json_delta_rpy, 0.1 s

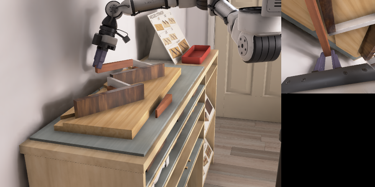R 840 -95 140, 24 33 -91, -80 60 1, 20. Base. Camera 227 1092 477, 33 -89 -33, -94 -33 -3

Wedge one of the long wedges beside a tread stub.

{"arm": {"position": {"x": 0.4, "y": -0.2, "z": -10.2}, "grip": 0.00}}
